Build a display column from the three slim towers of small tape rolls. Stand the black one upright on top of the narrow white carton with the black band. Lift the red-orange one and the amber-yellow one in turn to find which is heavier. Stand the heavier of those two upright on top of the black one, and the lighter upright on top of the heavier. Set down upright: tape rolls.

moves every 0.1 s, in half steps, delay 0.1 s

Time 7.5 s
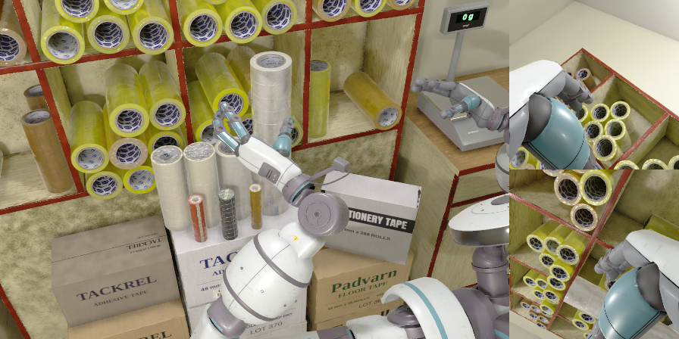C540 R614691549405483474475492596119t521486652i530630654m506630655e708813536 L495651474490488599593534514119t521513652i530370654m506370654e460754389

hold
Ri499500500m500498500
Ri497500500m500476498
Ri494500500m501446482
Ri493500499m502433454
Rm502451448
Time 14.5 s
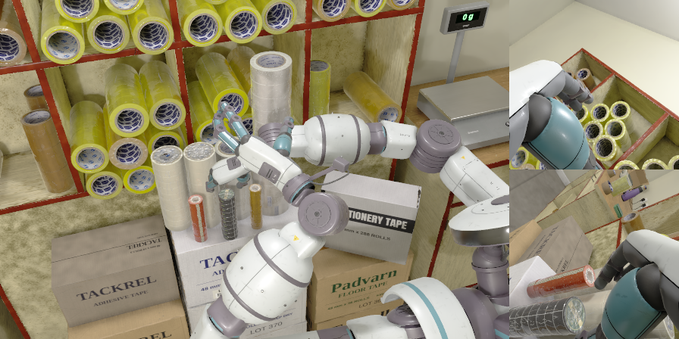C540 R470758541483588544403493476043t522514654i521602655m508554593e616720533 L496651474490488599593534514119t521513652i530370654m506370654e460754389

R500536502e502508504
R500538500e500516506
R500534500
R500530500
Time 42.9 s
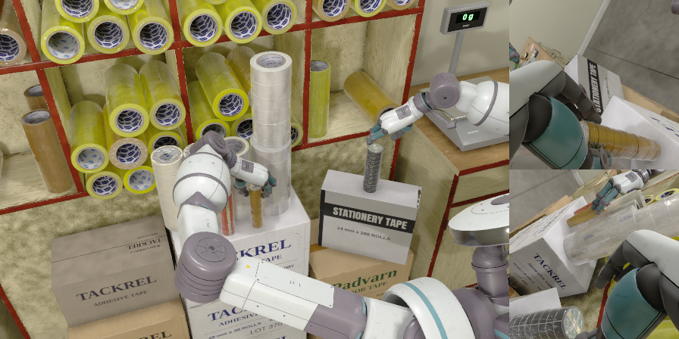C540 R595751587480588543405494468045t521513653i522602654m508554593e733732543 L490776552503593536400500506034t523470654i530415655m506417655e466714428

L500502500t500497500i500502500m500501500
Lt500501500i500499500m500499500
hold
Lt500501500i500499500m500499500
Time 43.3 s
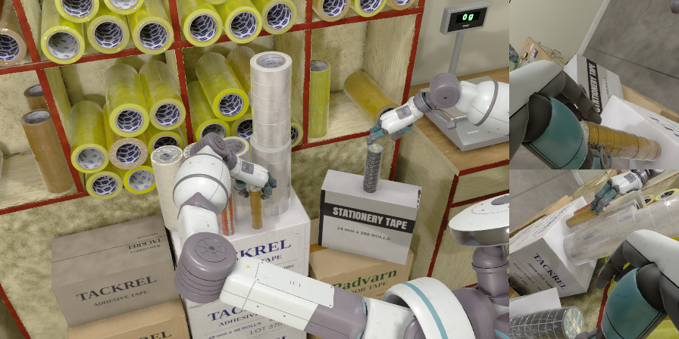C540 R595751586480588543405494468045t521513653i522602654m508554593e733732543 L490776552503593536400500506036t523472654i530414655m506417655e466715428

Li500499500m500499500
Lt500503500i500497500m500497500
Lt500506500i500494500m500492500
Lt499508500i500491500m500490500
hold
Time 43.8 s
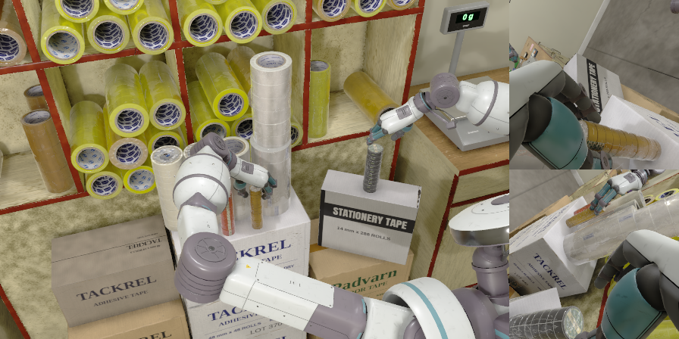C540 R595751586480588543405494468045t521513653i522602654m508554593e733732543 L490777552503593536400500506043t523475654i530411655m506412655e466715428

Lt499503499
hold
Li500500499
Lt499500500i500501500
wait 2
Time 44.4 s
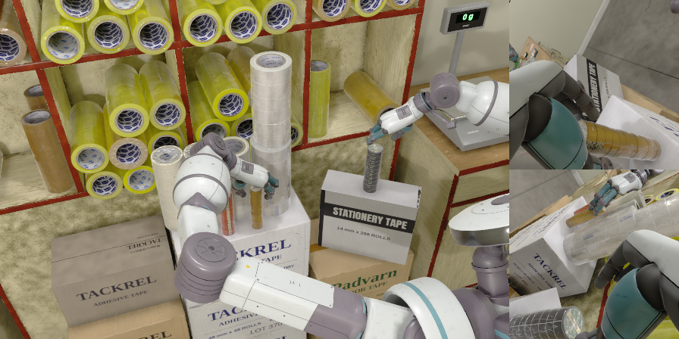C540 R595751586480588543405494468045t521513653i522602654m508554593e733732543 L490777552503593536400500506055t522480653i530404655m506405655e466715428

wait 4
R483500491t500504500i500496500e488486503 L502492500
R462502481i500497500 L502484500
R435502469t500507500i500493500m500500497 L500470500
R419502464500498500500t500502500i500498500m500500501 L496458498
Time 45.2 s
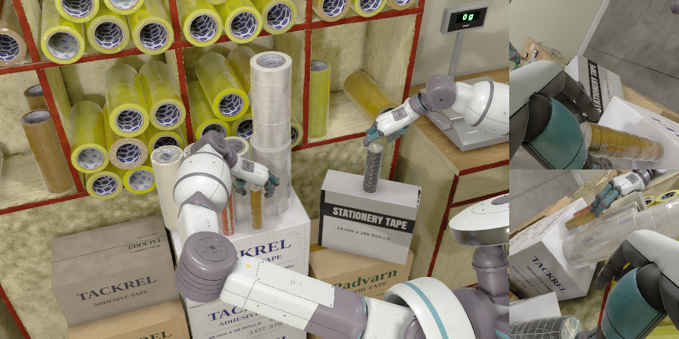C540 R590751584480588542405494468040t522516653i522600654m508554593e730730543 L490774552503593536400500506055t521480653i530405655m506405655e466714428

R405502457502496500500t500502500i500498500m500500501e426480526 L489444491
R400502453502496500500t500499500i500501500e423472522 L476442480500498500500
R398502449500496500500e417472520 L455450467500492500500
R396504448500494500500e413484521 L439462458500484500500
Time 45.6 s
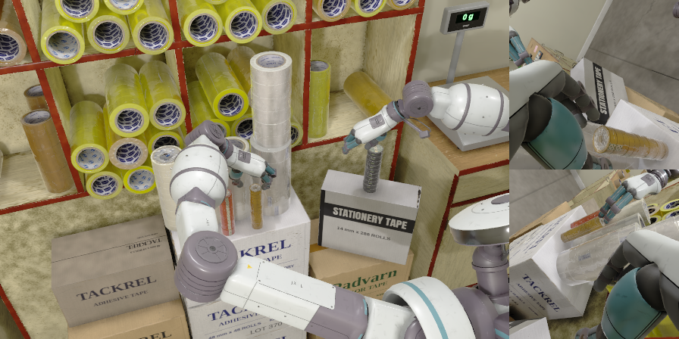C540 R571752575480588542406494466037t522518653i522597654m508554593e716726548 L487763549502593536400500505055t521480653i530405655m506405655e467711426

R396502450500494500500e413484517 L422472456502474500500
R396504450500492502500e407488515 L414480454502468500500
R398502451502492502500e409488511 L412484456500464502500
R396502450502492502500e406488507 L419486460500464502500
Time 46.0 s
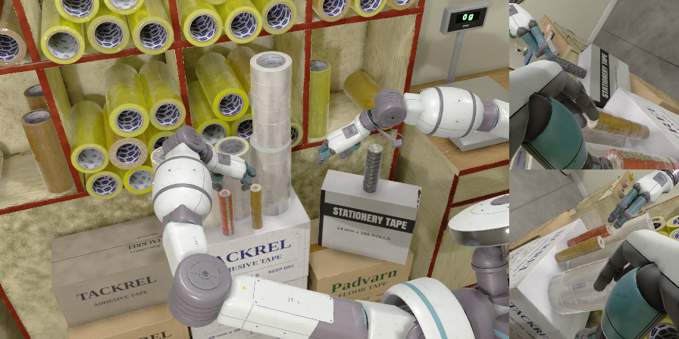C540 R549752565478588541408494462038t522518653i522598654m508554593e698723552 L471758540495593537401501486055t521480653i530405655m506405655e464715414

R398506451500492500500e402490503 L423496462500462502500
R396504454500492502500e400492499 L421496466500462500500
R394504456500492502500e403492495 L421496466500462500500
R394504456500492502500 L421498464502464502500
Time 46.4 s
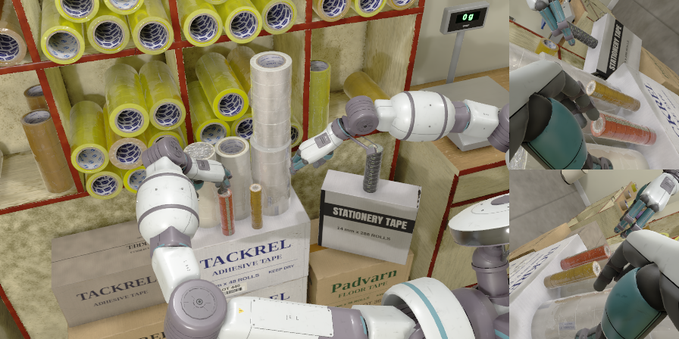C540 R528753555475588540410494457038t522518653i522598654m508554593e677720553 L454756532485593534408500461055t521480653i530405655m506405655e463720402

R395502460502492502500 L419496464502464502500
R393504462502492500500e392502482 L413498460500464502500
R391504468500494502500e394504478 L409496461500466502500
R390502472500494502500e394504472 L407496459502470502500
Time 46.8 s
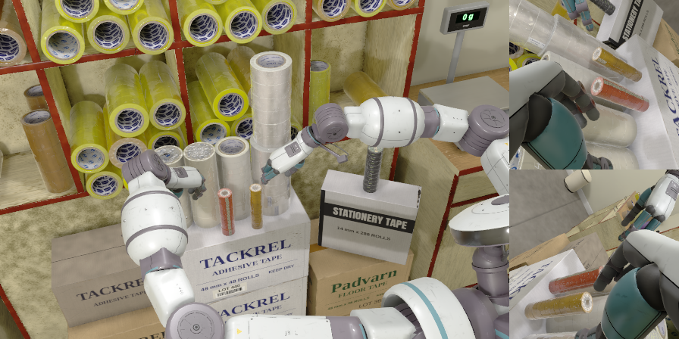C540 R506754547474588539412495452038t522518653i522598654m508554593e655720550 L436756524476592530421500438055t521480653i530405655m506405655e462727393

R388504478e391508466 L415498462500478500500
R390502482502496502500e393512462 L427498467500486500500
R399504486e403510459 L448498478
R415502490502498502500 L465498487500498502500
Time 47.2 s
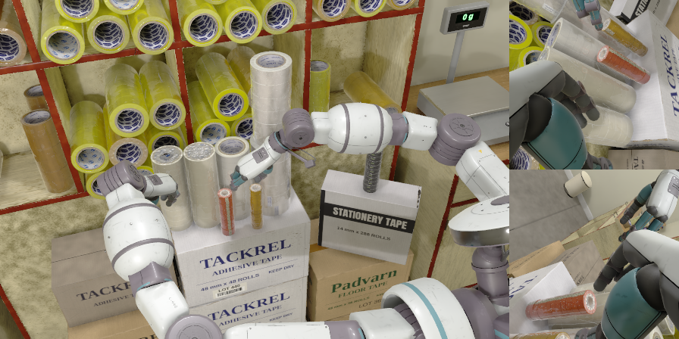C540 R483755542472589537414495449038t522518653i522598654m508554593e633722543 L419755516473592527431501428055t521480653i530405655m506405655e461731390

R437500495 L483498493
R458500499
R480500501
hold
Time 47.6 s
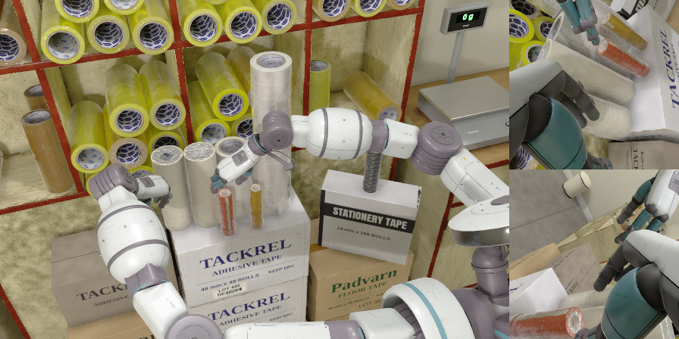C540 R470755541472588538414495449038t522518653i522598654m508554593e618724536 L416755515472592527431500428055t521480653i530405655m506405655e461731390

hold
hold
R500500500 L500500500
hold
R496506506500498500500
